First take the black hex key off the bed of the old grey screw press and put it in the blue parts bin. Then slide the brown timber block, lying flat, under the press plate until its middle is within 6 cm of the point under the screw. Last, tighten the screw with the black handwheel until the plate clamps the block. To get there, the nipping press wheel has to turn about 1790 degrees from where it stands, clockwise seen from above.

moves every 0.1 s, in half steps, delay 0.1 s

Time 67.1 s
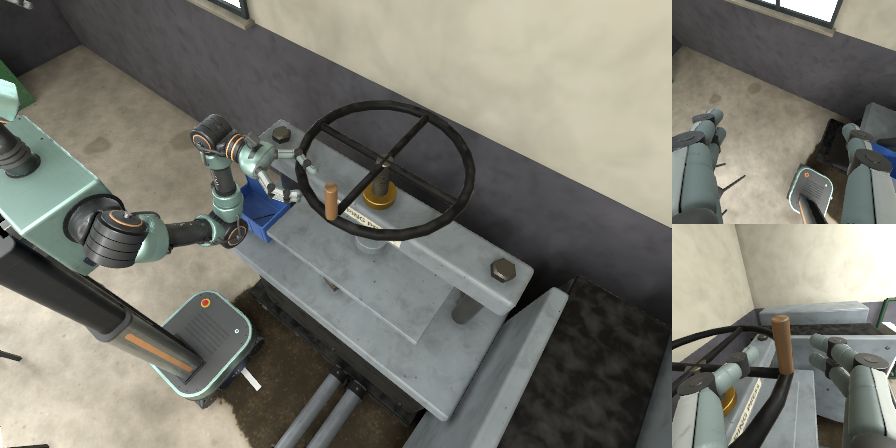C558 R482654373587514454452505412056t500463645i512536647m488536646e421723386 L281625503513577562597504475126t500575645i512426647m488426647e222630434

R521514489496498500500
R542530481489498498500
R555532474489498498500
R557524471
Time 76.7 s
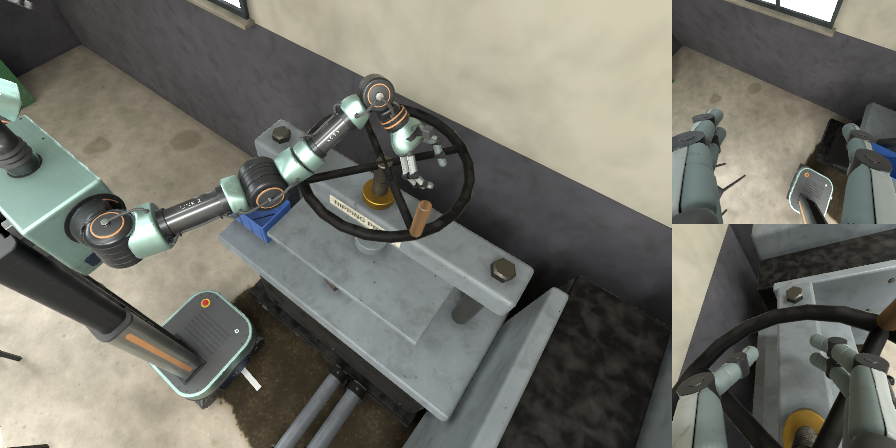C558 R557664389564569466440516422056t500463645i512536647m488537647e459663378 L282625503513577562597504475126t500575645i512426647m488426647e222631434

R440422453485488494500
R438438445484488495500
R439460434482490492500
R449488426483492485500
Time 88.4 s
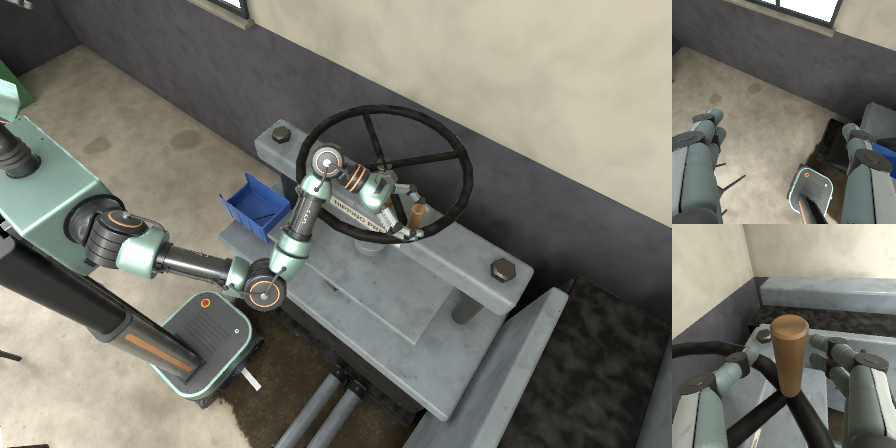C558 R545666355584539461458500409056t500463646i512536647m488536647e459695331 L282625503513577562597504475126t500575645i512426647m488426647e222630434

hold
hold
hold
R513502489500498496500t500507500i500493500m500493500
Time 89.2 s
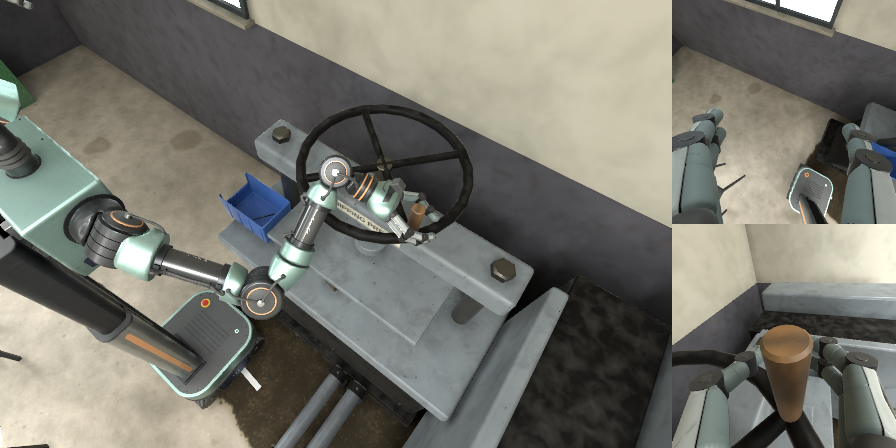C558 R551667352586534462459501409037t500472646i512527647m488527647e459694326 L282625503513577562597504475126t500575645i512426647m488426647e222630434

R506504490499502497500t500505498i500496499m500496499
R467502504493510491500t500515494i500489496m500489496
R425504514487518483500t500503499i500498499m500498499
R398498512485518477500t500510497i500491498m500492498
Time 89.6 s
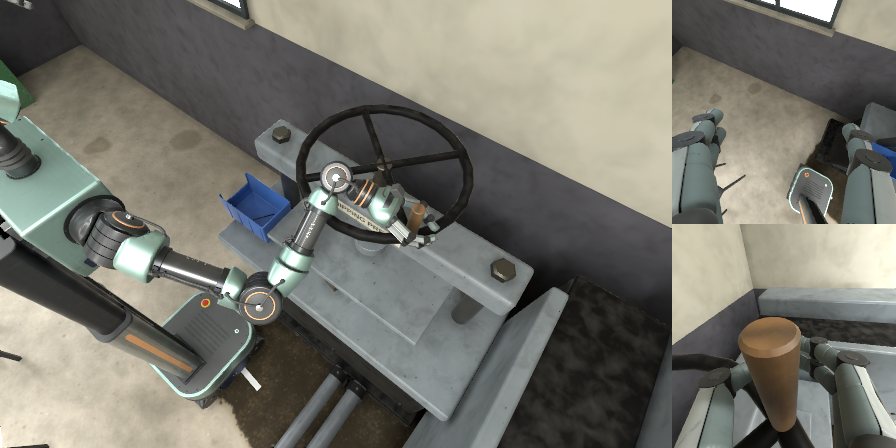C558 R549669350586528457455499411010t500487643i512514645m488515645e458695323 L282625502513577562597504475126t500575645i512426647m488426647e222630434

R384488503486516476500t500517493i500487496m500488496
R379478505487512474500t500523489i500485494m500485495
R379472517489506475500t500518492i500491496m500489496
R377482534495500485500t500503500i500498500m500497500
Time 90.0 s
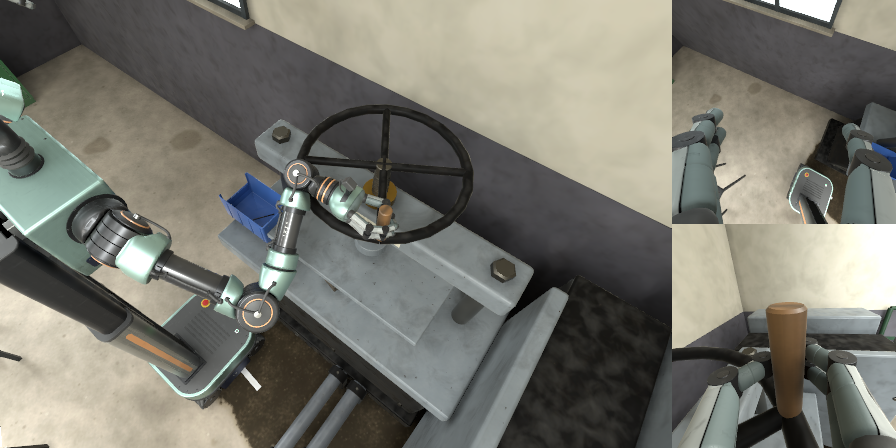C558 R527667353584508447447500415000t500497640i512504642m488505642e453701320 L283625502513577562597504475126t500575645i512426647m488426647e222630434

R382496551498496499500t500487506i500510505m500509505
R397504564503490511500m500509504
R412506574509484517500t500488504
R432508580511480521500t500495502i500504501
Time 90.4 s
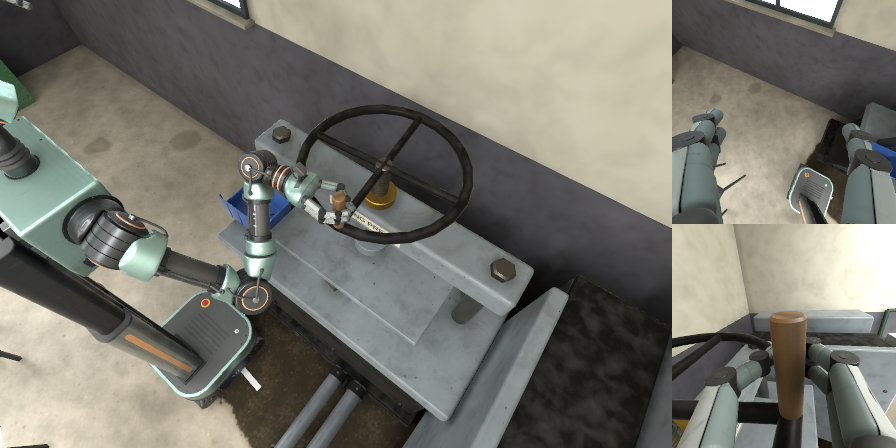C558 R504666364587509452452500412009t500487645i512512647m488513647e446718336 L282625502513577562597504475126t500575645i512426647m488426647e222630434

R444508588510478522500t500499500
R448504600508474521500
R453502611506470517500i500498499m500495499
R467502622506468513500i500496499m500493498
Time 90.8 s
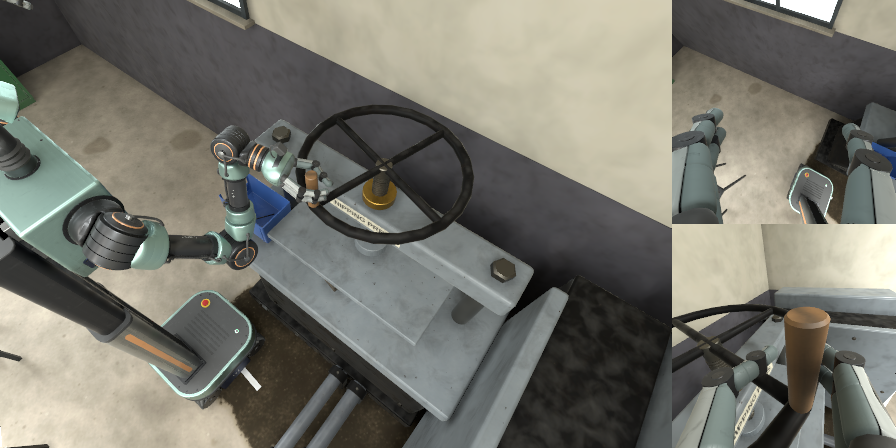C558 R492668383591526469468500405016t500484645i512517647m488519648e429727372 L281625502513577562597504475126t500575645i512426647m488426647e222630434

R481504626505468512500i500496499m500492498 L502500504
R496502628501470510500i500497499
R508502621499472506500i500499499m500494498
R519502618501474503500
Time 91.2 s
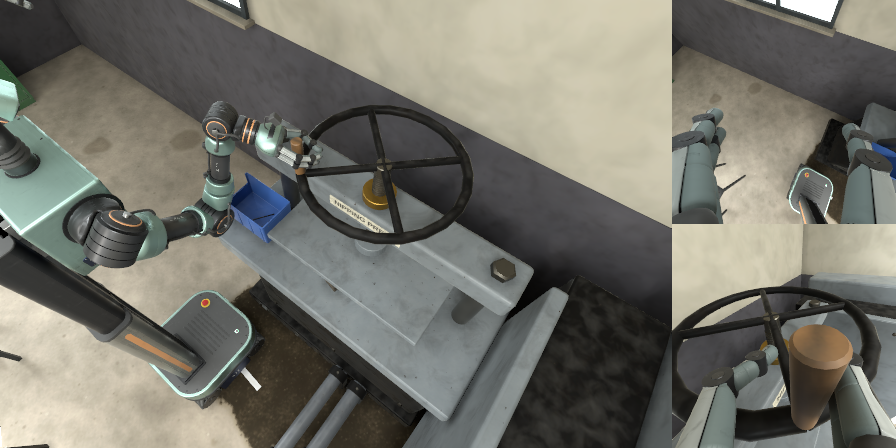C558 R488669410593534490489500401011t500485645i512514646m488513646e411722395 L281625503513577562597504475126t500575645i512426647m488426647e222630434

R528500614502476501500i500500501m500501500
R536500605500480500500m500503501
R539500591501484498500
R527502553i500499500m500502501
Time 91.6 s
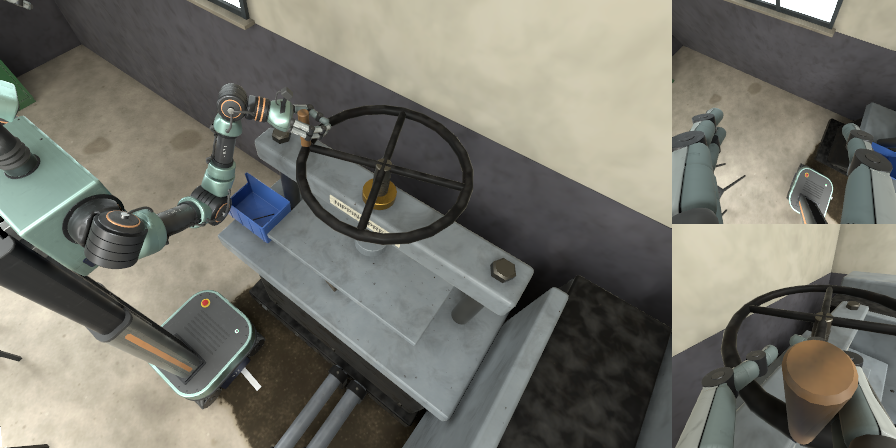C558 R494669434594535505505500400012t500485645i512514647m488512646e409716401 L281625503513577562597504475126t500575645i512426647m488426647e222630433

R511500516
hold
hold
hold
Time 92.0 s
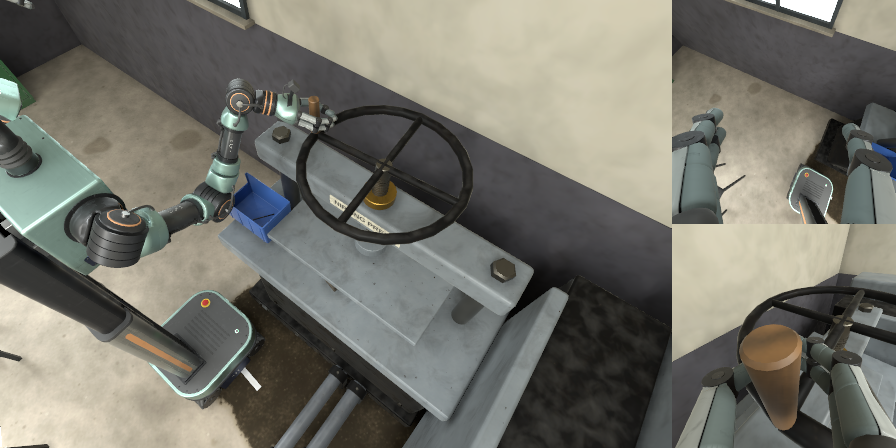C558 R497669439594534507507500400012t500485645i512514647m488514646e411714402 L282625503513577562597504475126t500575645i512426647m488426647e222630433

hold
R503500495
R504500493
hold
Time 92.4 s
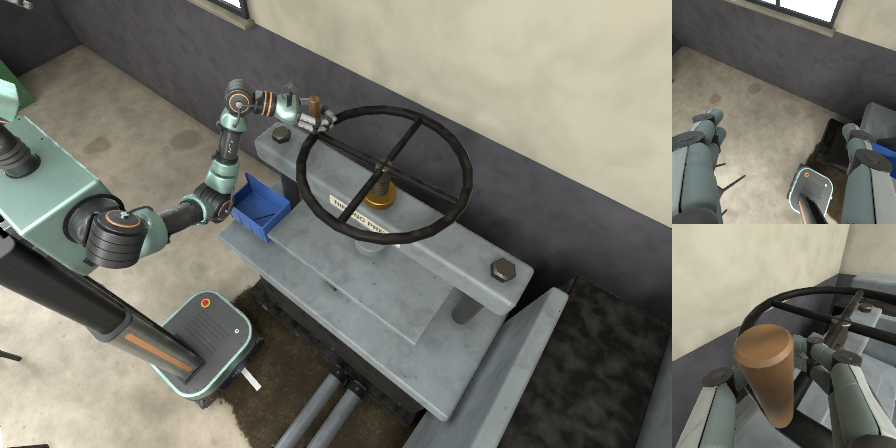C558 R496669439594534507507501400012t500485645i512514647m488514647e411715402 L281625503513577562597504475126t500575645i512426647m488426647e222630433

hold
hold
R515498518501496498500t500493500i500508499m500508500
R535500544499494497500t500484500i500516499m500516500
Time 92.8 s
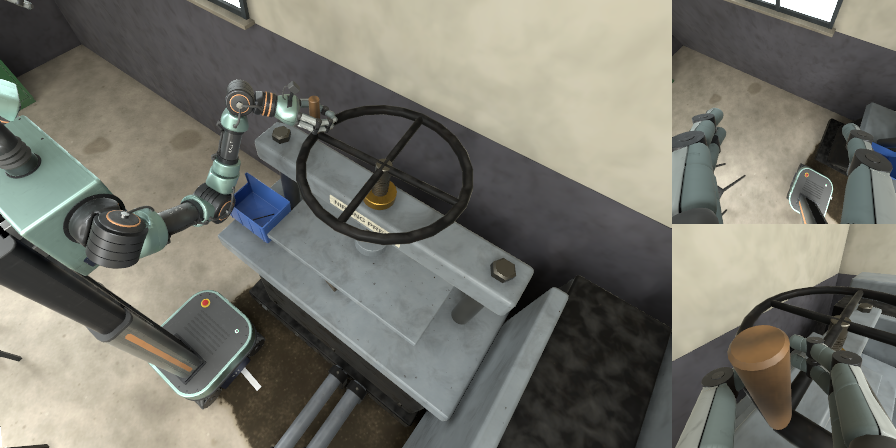C558 R497669439594534507507501400012t500484645i512514647m488514647e412715401 L281625503513577562597504475126t500575645i512426647m488426647e222630433

R556500563499492497500t500479500i500521500m500521500
R571498568499492497500
R589500573499490497500t500492500i500510500
R605502569500492500500i500506500
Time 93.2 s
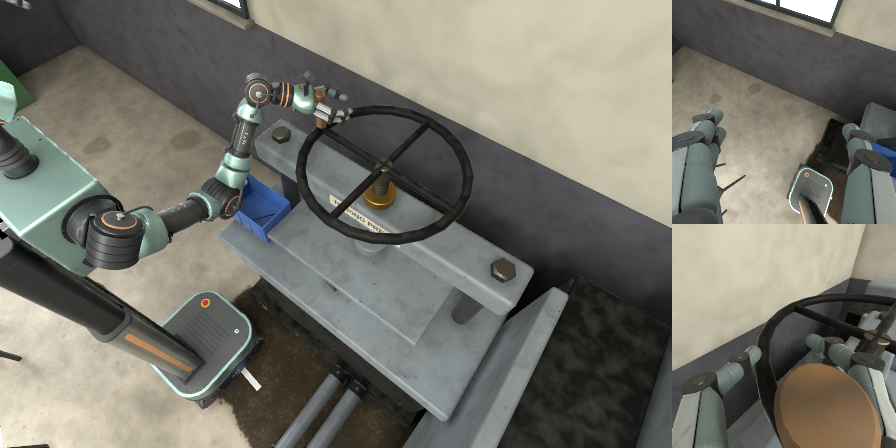C558 R509669452594532512512500401052t500464645i512534647m488534647e419709402 L281625502513577562597504475126t500575645i512426647m488426647e222630434

R614502558499492502500i500504500
R610502537500494504500
R580498515500496507500i500499500 L503496490
R533492499501498510500
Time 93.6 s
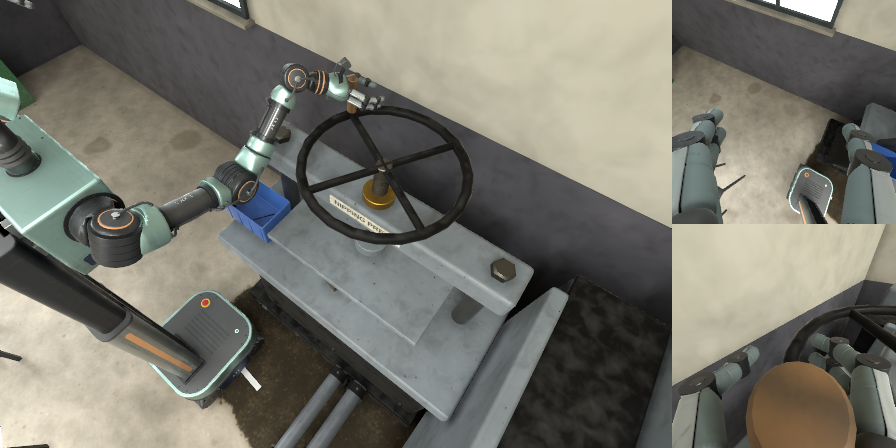C558 R531670465593533515516499401056t500463646i512538647m488536647e433694402 L282625504513577562597504475126t500575645i512426647m488426647e222630433

R460486488504504514500
R406484479508512518500
R405500456514522524500i500499500 L493500500
R443518431521532527500
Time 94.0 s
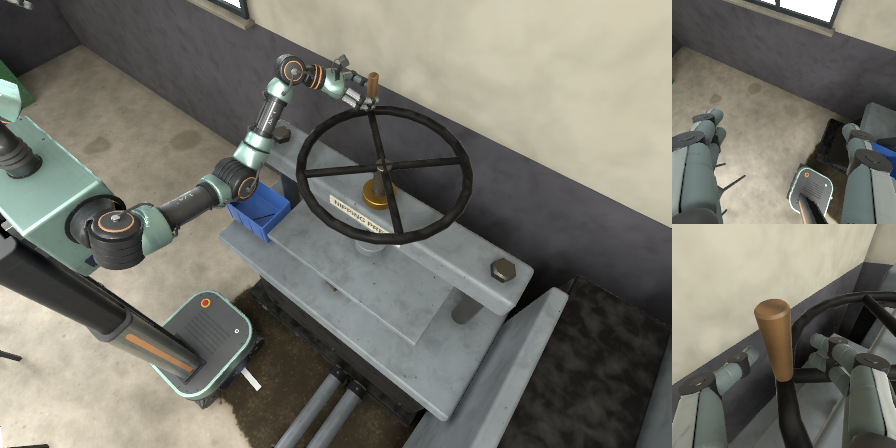C558 R522668461589543512511505401056t500463646i512537647m488536647e432691404 L282625502513577562597504475126t500575645i512426647m488426647e222631434

R494534415529538522500
R533542413532542517500
R554552428529544517500
R557552455525540517500
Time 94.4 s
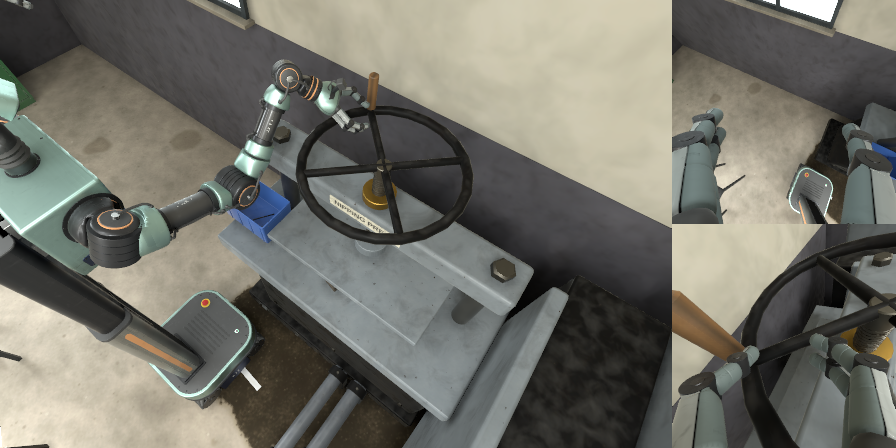C558 R521676445583555498482525405056t500463646i512536647m488536647e434696401 L281625503513577562597504475126t500575645i512426647m488426647e222630433

R546536481516530512500
R540520498509520508500
R557516510507512509500i500503502
R573512513505506508500i500503502
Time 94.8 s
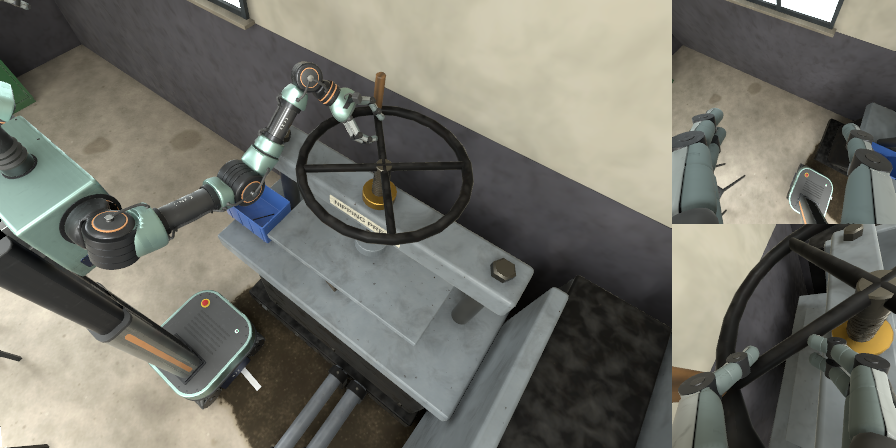C558 R529680442577562488460533414055t500463646i512535645m488536647e440689399 L279625503514577562597503475126t500575645i512426647m488426647e222630434

R589514511503494506500i500501502
R600518503501480503500i500497502 L516494496
R608522487499468502500i500492502
R610524472497464501500i500491502 L515496498
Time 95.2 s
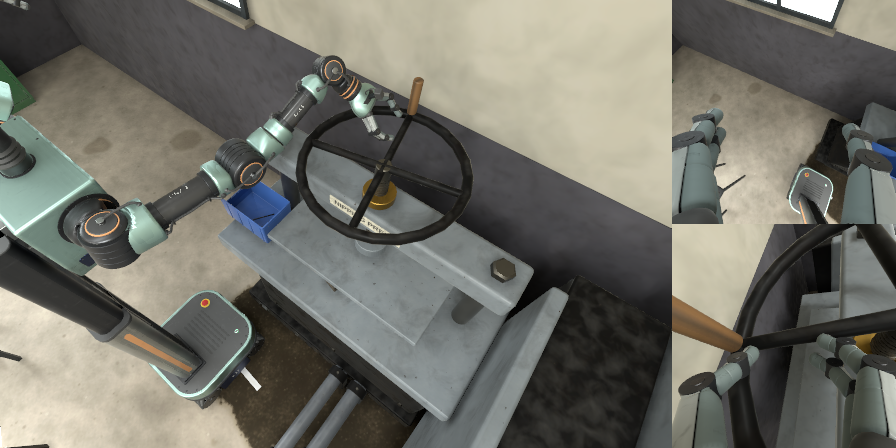C558 R543680444576565491463531413058t500463646i512541646m488536647e445670398 L280625502514577562597503475126t500575645i512426647m488426647e222629433

R599518450497466501500i500495502
R577504432497472501500
R554494420497484501500i500501500 L494496494
R536494415495496501500 L490498494
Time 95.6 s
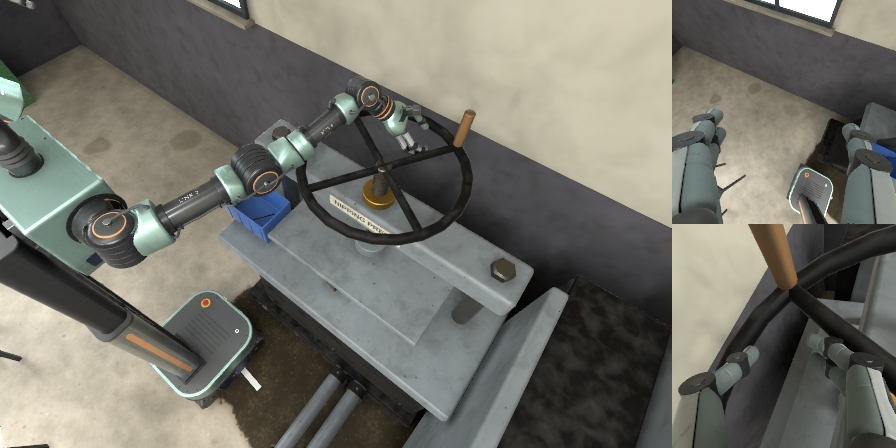C558 R561684435575566503479528407054t500463646i512533647m488536647e453664389 L283625503513577562597504475126t500575645i512426647m488426647e222630434

R521498417495506504500i500504500
R516500419497514505500i500504500
R510504416496522507500i500502499
R504506411495526509500m500505500 L503498495
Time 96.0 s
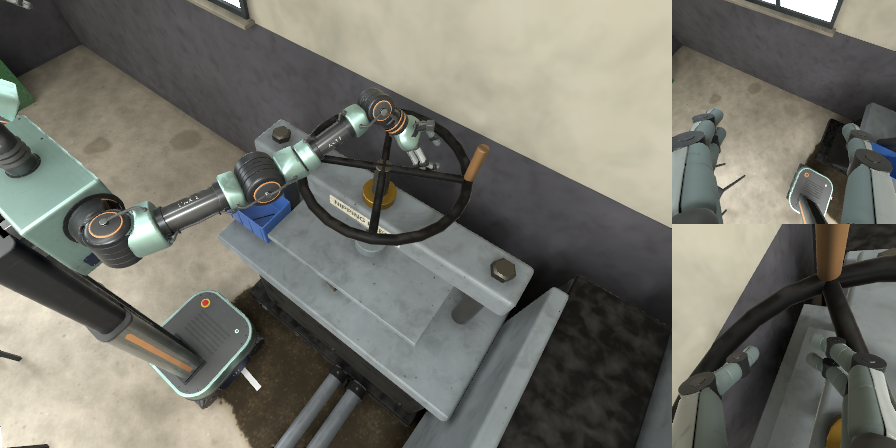C558 R567683419573568499475525407053t500463646i512535647m488532647e457663382 L281625503513577562597503475126t500575645i512426647m488426647e222631434

R493508410496530511500m500507500
R485508412496532511500m500508500
R479506422498528511500m500509500
R476506435499526509500m500510500
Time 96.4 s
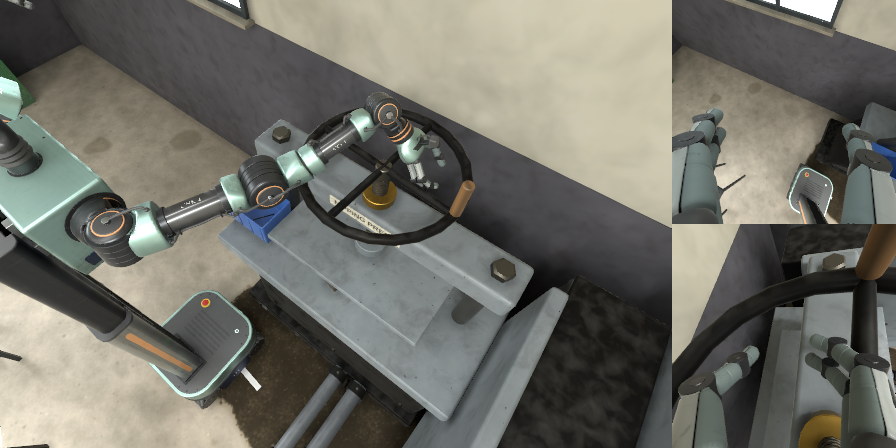C558 R565684401564574480451519415054t500463646i512536646m488532647e458663379 L282625503513577562597504475126t500575645i512426647m488426647e222631434

R477504452499524506500 L500496496
R480498467498520503500
R485476482495514497500m500499500
R488450488492508490500m500496500
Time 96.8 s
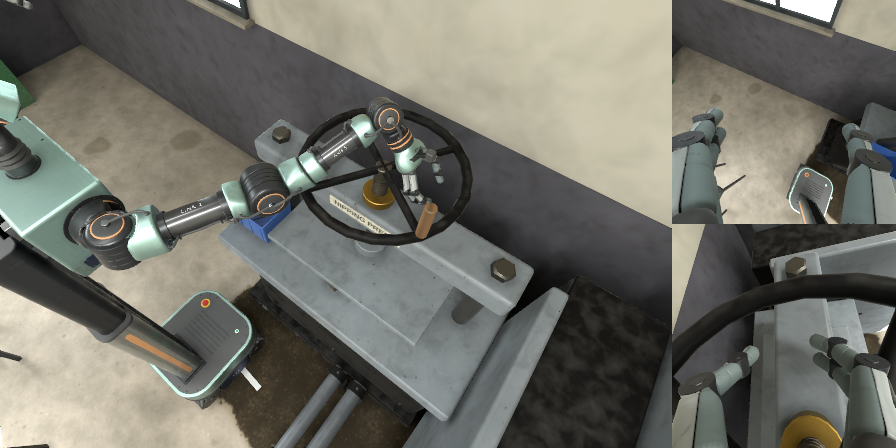C558 R561685391558576470439516423058t500463646i512536646m488540647e459666377 L282624502513577562597504475126t500575645i512426647m488426647e222630433

R480416491491500488500
R469394482491492488500m500497500
R454394468487488490500
R444406457486486492500 L497498494
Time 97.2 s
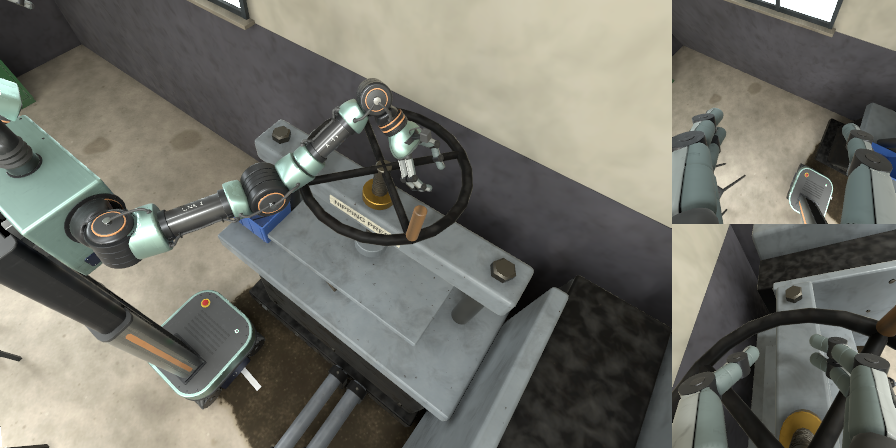C558 R557666388564568465441516421056t500463646i512536646m488537647e459668377 L282625503513577562597504475126t500575645i512426647m488426647e222630433

R436426448485488494500
R434444438483488493500
R442472429481490489500
R452500423481492484500
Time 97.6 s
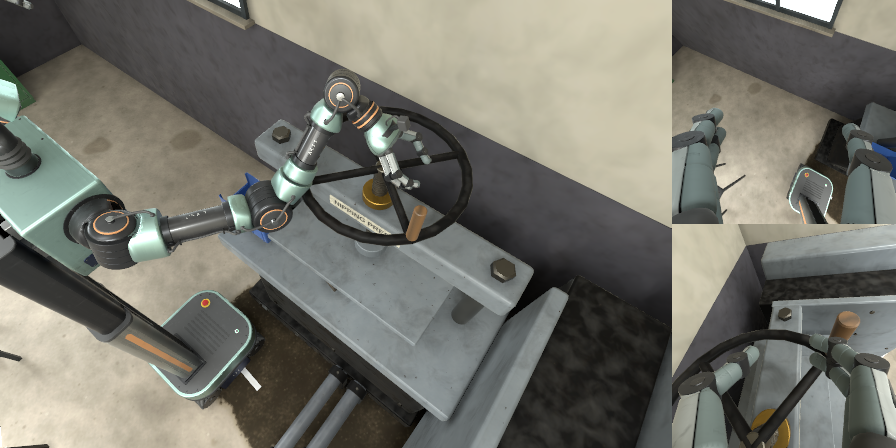C558 R543651377572560465449510414056t500463646i512536646m488537647e460677372 L282625503513577562597504475126t500575645i512426647m488426647e222630433

R467532427482494483500
R480552435485496486500
R493560445485498494500
R506560450487500499500
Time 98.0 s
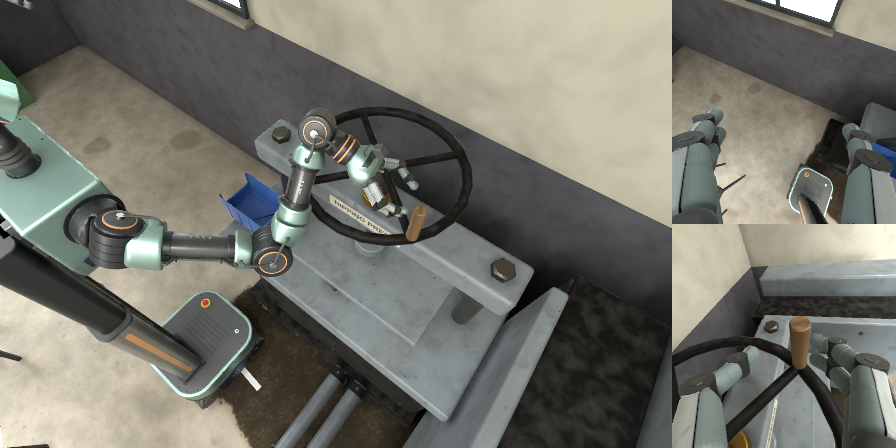C558 R538657365579548462454506412056t500463646i512536646m488537647e461693351 L282625503513577562597504475126t500575645i512426647m488426647e222630433

R529546459489496496500
R548528466491492488500
R538514478
R515504490
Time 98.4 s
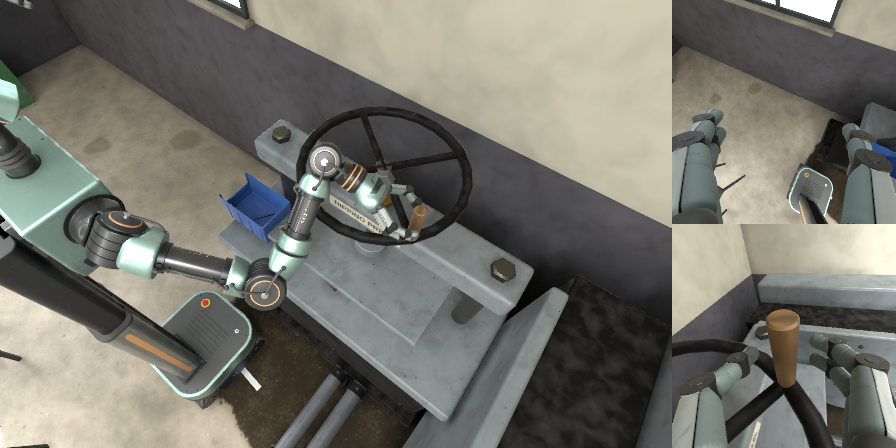C558 R545667355583539460457500410056t500463646i512536646m488537647e459696332 L282625503513577562597504475126t500575645i512426647m488426647e222630434

L497500498
hold
hold
hold
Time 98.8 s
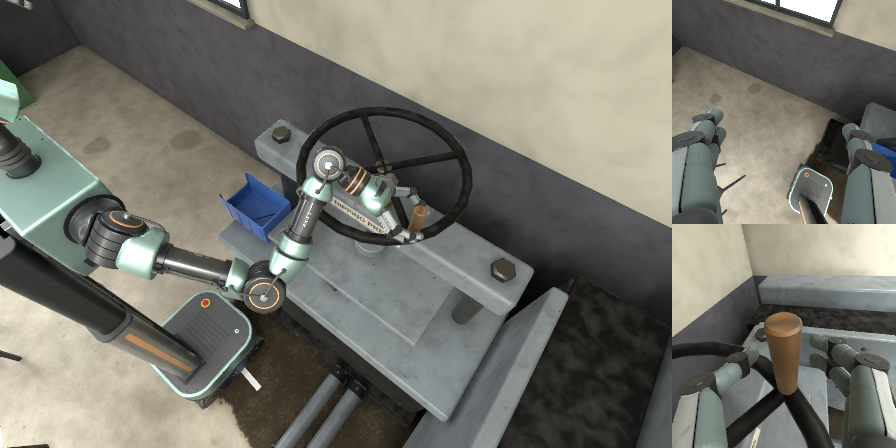C558 R546668355583539461457500410056t500463646i512536646m488537647e459695330 L282625503513577562597504475126t500575645i512426647m488426647e222630434

hold
R496498500
hold
R497496501
hold
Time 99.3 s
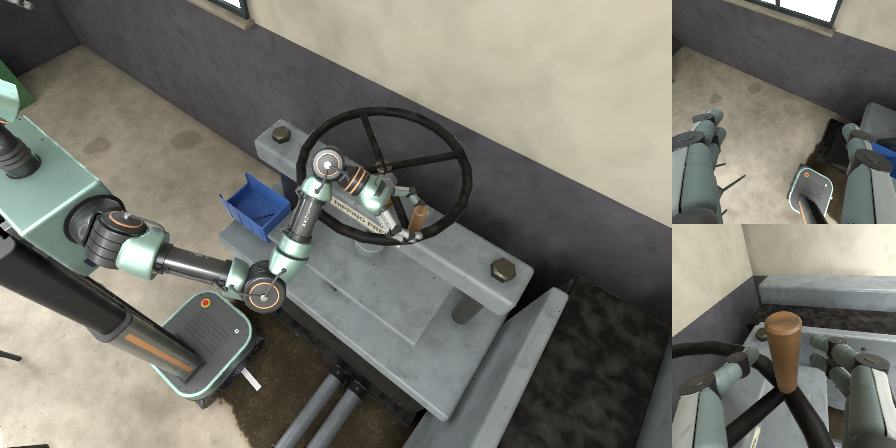C558 R545668355583539461457500410056t500463646i512536646m488537647e459696330 L282625502513577562597504475126t500575645i512426647m488426647e222630434

hold
R518504490499496495500t500506500i500494500m500494500
R536510482499494490500t500512500i500488500m500488500
R541514473499496490500t500512500i500488500m500488500
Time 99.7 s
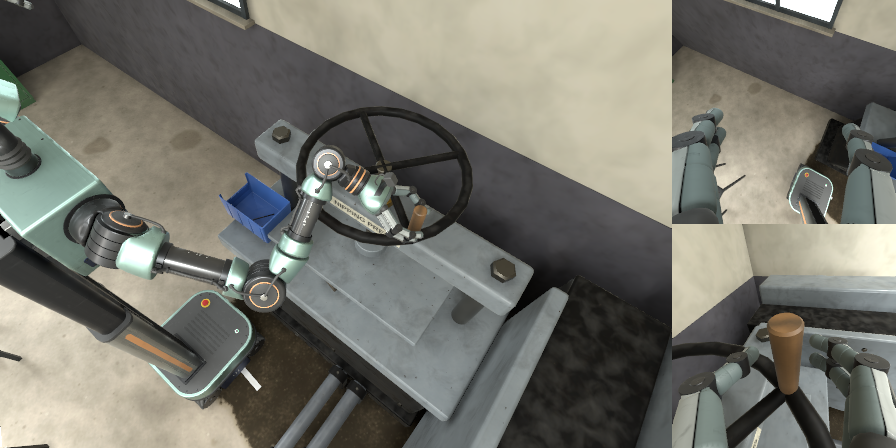C558 R546667355583539461457500410056t500463646i512536646m488536647e459695329 L282625503513577562597504475126t500575645i512426647m488426647e222630434

R535514472498500492500t500512500i500488500m500488500
R524508479498500496500t500512500i500488500m500488500
R509500489499500497500t500503499i500498499m500497499
R468496500495508492500t500513495i500490497m500490497
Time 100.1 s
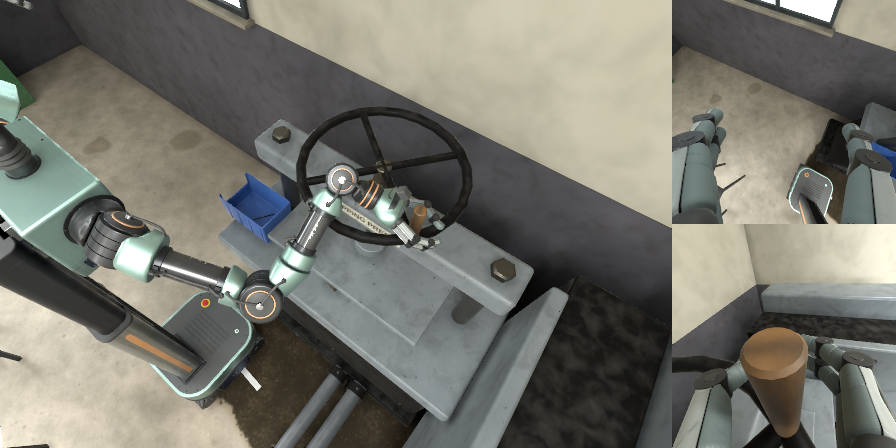C558 R555671350586533462459501409025t500479646i512521647m488521647e458694324 L282625502513577562597504475126t500575645i512426647m488426647e222630434

R425496505490516485500t500502500i500498500m500497500
R396500506488516486500t500511497i500492498m500491498
R387500503488514486500t500520491i500487495m500486495
R380486506487512478500t500527486i500483493m500483492
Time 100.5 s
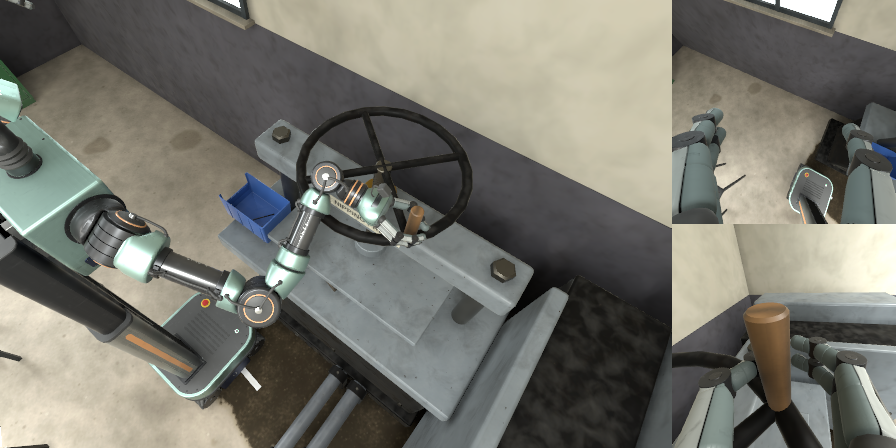C558 R543671351585524453452499412015t500482645i512515645m488514646e456697321 L282625503513577562597504475126t500575645i512426647m488426647e222630434

R381472513488508470500t500519490i500490496m500490496
R380478526491504476500t500507498i500497500m500497500
R388496541494500490500t500484507i500509505m500510505
R403504554500494504500t500482508i500509505
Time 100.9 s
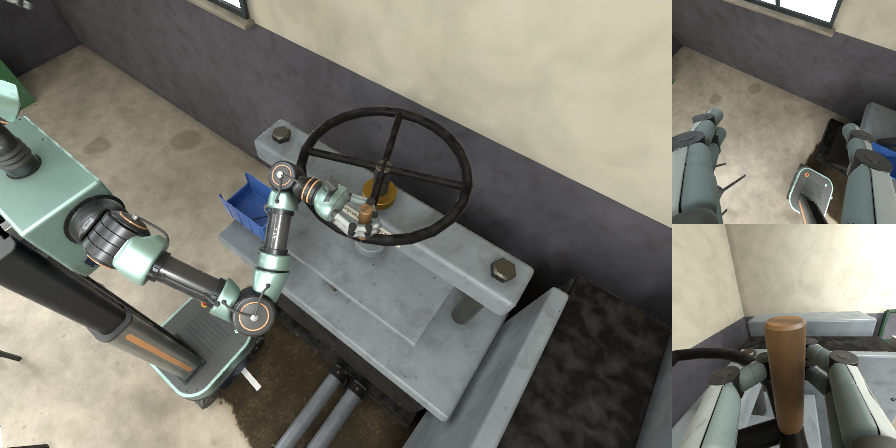C558 R519667354585505448448501415000t500498639i512505642m488505642e451706320 L281625502513577562597504475126t500575645i512426647m488426647e222630434

R415504566507488516500t500481507
R425504576511482521500t500495502
R438506582511480521500t500502499
R445506593508476518500t500505498m500495499
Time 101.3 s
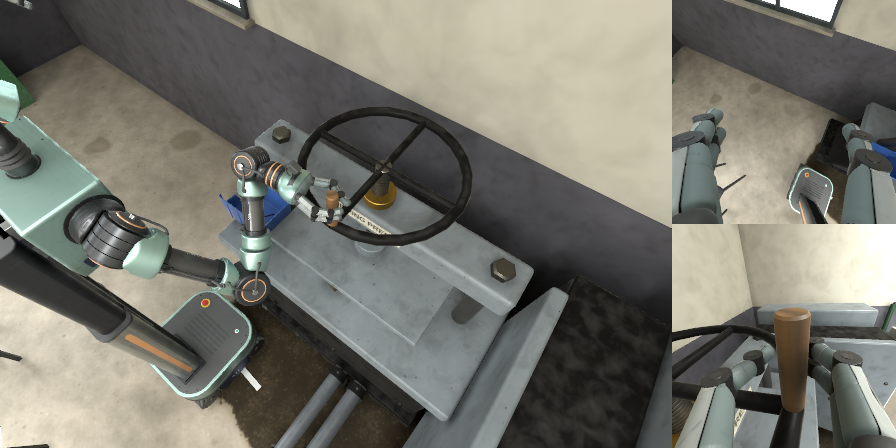C558 R502668366588512453453500412018t500480647i512514647m488516647e440724348 L282625503513577562597504475126t500575645i512426647m488426647e222630434

R450504605508472518500
R461502617505470515500i500496499m500492498
R472504625504468514500m500492498
R489504628503468511500i500497499m500492498
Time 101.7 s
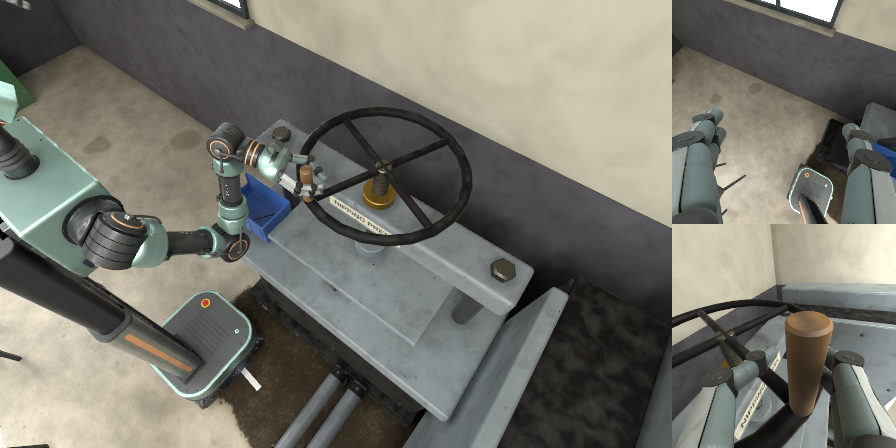C558 R490670389592528474473500404016t500484645i512516647m488518648e420727381 L281625502513577562597504475126t500575645i512426647m488426647e222630434

R502504627500470507500m500493498
R514502622501472505500i500499500
R523500623502474504500i500501500m500501500
R536502612502478501500i500499500
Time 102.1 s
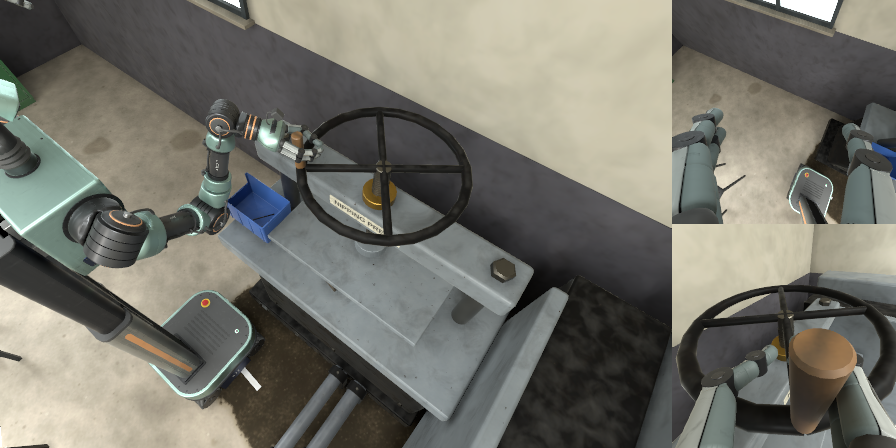C558 R489670417594535495494500400011t500484645i512514646m488511646e407721397 L281625503513577562597504475126t500575645i512426647m488426647e222630434

R544502603499482497500i500501500m500503501
R535502567499490497500i500499500m500503501
R516500528m500502501
hold
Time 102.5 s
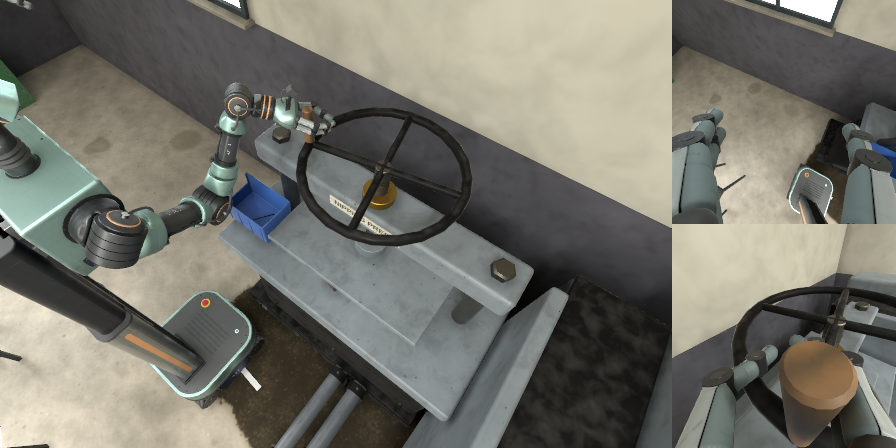C558 R496671438594534506506500400012t500484645i512514647m488513646e410716401 L282625503513577562597504475126t500575645i512426647m488426647e222630434

hold
hold
hold
hold
